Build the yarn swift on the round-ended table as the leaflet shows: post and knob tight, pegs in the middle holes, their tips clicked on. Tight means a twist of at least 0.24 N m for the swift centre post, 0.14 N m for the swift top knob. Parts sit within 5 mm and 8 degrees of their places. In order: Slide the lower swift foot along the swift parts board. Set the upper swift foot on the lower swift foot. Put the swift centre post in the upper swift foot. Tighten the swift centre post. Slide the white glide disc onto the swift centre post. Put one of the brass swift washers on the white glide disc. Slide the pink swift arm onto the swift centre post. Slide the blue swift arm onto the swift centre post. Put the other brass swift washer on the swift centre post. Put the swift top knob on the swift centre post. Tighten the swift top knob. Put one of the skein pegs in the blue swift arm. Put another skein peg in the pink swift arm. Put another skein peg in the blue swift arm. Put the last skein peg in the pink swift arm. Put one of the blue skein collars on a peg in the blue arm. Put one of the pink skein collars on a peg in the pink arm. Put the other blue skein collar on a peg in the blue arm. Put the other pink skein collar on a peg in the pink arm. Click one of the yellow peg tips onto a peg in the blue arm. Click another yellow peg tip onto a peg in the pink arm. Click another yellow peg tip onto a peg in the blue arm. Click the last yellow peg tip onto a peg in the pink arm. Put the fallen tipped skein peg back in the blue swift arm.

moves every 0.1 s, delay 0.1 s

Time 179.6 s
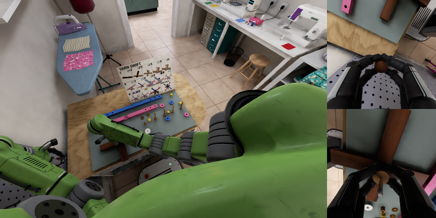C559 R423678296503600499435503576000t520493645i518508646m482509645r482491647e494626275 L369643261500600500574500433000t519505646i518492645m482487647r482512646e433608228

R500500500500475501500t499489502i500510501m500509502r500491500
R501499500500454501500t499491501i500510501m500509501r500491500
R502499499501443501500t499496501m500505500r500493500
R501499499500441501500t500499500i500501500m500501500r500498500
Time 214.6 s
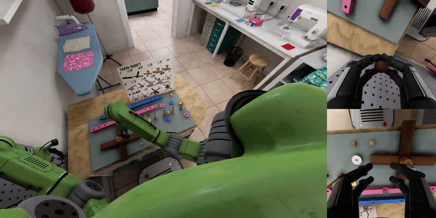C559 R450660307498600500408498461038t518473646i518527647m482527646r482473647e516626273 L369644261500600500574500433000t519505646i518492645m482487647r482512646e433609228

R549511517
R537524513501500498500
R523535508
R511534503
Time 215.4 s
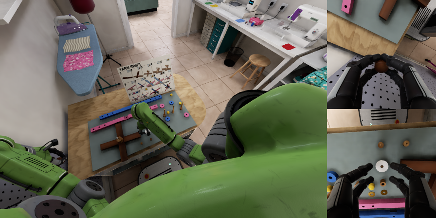C559 R469676314500600500408500461038t518473646i518527647m482527646r482473647e528634269 L369644261500600500574500433000t519505646i518492645m482487647r482512646e433609228

hold
hold
R500511500
R499521501
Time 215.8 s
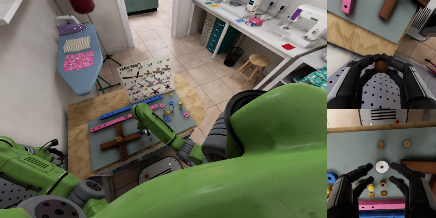C559 R469678314500600500408500461038t518473646i518527647m482527646r482473647e528635269 L369644261500600500574500433000t519505646i518492645m482487647r482512646e433609228

R499522500
R500517500
R501510499
R501505499
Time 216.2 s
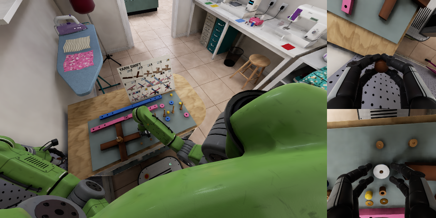C559 R468686314500600500408500461038t518473646i518527647m482527646r482473647e529637268 L369644261500600500574500433000t519505646i518492645m482487647r482512646e433609228

hold
R501500500
hold
Rr500501500
Rt500502500i500497500m500498500r500503500
Rt500505500i500495500m500495500r500505500
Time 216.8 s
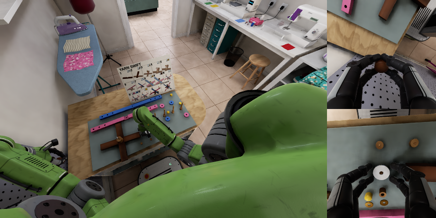C559 R468686314500600500408500461038t518473646i518527647m482527646r482473647e529637268 L369644261500600500574500433000t519505646i518492645m482487647r482512646e433609228

Rr500505500
Rt500505500i500495500m500495500r500506500
Rt500505500i500495500m500495500r500506500
Rt500505500i500495500m500495500
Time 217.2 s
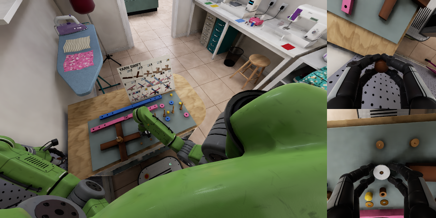C559 R468686315500600500408500461027t518479646i518522647m482521646r482475647e528637268 L369644261500600500574500433000t519505646i518492645m482487647r482512646e433609228

Rt500505500i500495500m500495500r500507499
Rt500499500i500495500m500501500r500507499
Rt500499500i500500499m500501500r500507500
Ri500501500r500502500
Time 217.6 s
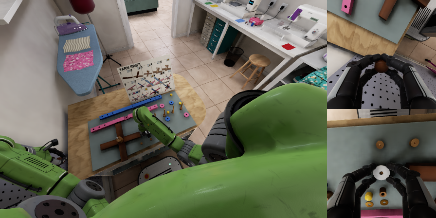C559 R468686314500600500408500461022t518481647i518518647m482519647r482481647e529637268 L369644261500600500574500433000t519505646i518492645m482487647r482512646e433609228

Rt500506498i500494498m500493498r500505498
Rt500510497i500487496m500487496r500511496
Rt500511497i500484495m500485495r500514495
Rt500509497r500513495
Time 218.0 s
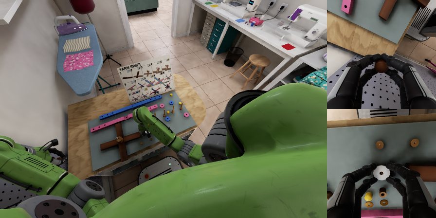C559 R468686314500600500408500461018t519483646i518517646m482517646r482483646e529637268 L369644261500600500574500433000t519505646i518492645m482487647r482512646e433609228

hold
R501494499500499500500i500487495
R501482499500498500500
R496471497500494500500
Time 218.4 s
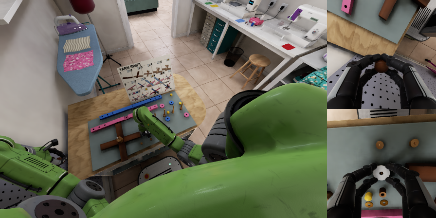C559 R468684314500600500408500460017t519483646i518516646m482516646r482483646e528636268 L369644261500600500574500433000t519505646i518492645m482487647r482512646e433609228

R487463494500488500500t499509496i500486495m500487495r500513495
R475464490500484500500t499510496i500485494m500486495r500514495
R464472486500483500500
R458480483500482500500
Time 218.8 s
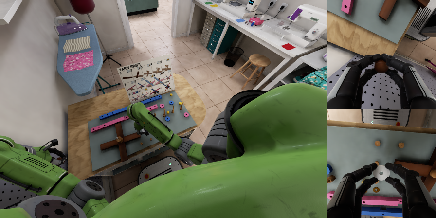C559 R461671311500600500417500445017t519484646i518516646m482516646r482483646e521631272 L369644261500600500574500433000t519505646i518492645m482487647r482512646e433609228

R455483482499482500500
R455483482499482500500
R455484482500482501500e466480505 Le500501500
R456486482500482501500
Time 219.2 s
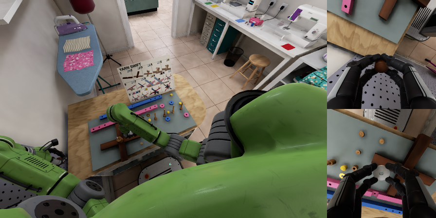C559 R442664304501600500434501425017t519484646i518516646m482516646r482483646e507624275 L369644261500600500574500433000t519505646i518492645m482487647r482512646e433609228

R458489483500484501500
R467495486500487501500
R479503491500491502500
R490508496500494502500
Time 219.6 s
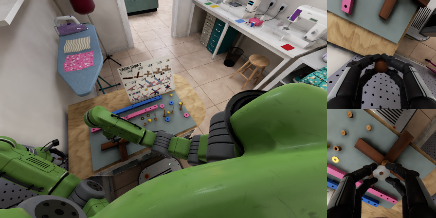C559 R426661298501600500452501413017t519484646i518516646m482516646r482483646e496620275 L370645261500600500574500433000t519505646i518492645m482487647r482512646e434610228

R496506498
hold
hold
hold
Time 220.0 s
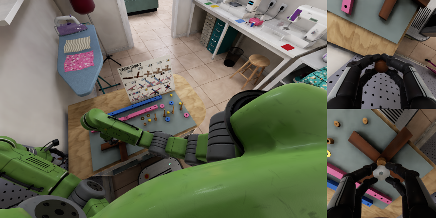C559 R424664297500600500455500411017t519484646i518516646m482516646r482483646e495621275 L370645261500600500574500433000t519505646i518492645m482487647r482512646e433610228

R501501500
R501503500499500500500
R501504500
R501505500
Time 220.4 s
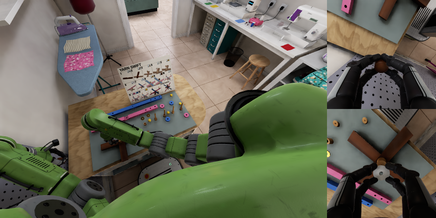C559 R424665297500600499455499411017t519484646i518516646m482516646r482483646e495621275 L370645261500600500574500433000t519505646i518492645m482487647r482512646e433610228

R501505500
R501505499
R501505499
R501505499
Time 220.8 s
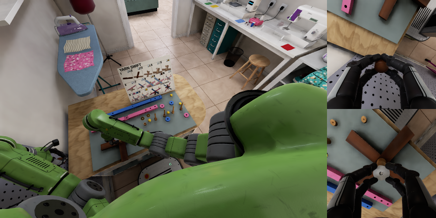C559 R423667297500600499455499411017t519484646i518516646m482516646r482483646e495622275 L370645261500600500574500433000t519505646i518492645m482487647r482512646e433610228

R501505500
R501505500
R502505500
R502505499
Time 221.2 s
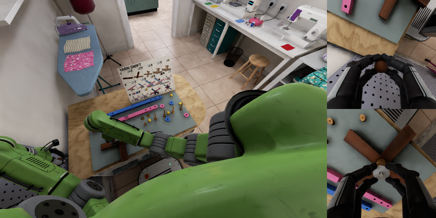C559 R423669297500600499455499411017t519484646i518516646m482516646r482483646e496623275 L370645261500600500574500433000t519505646i518492645m482487647r482512646e433610228

R501505499
R501505500
R501505500
R501505500i501485494m501486495r501513495
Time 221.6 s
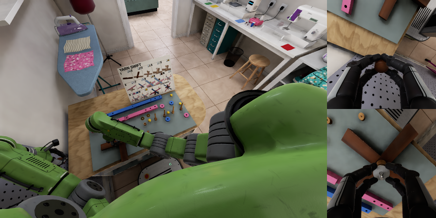C559 R424672297500600499455499411017t519484646i518516646m482516646r482483646e496624275 L370645261500600500574500433000t519505646i518492645m482487647r482512646e433610228

R501505499
R501505499
R501504499
R501504500
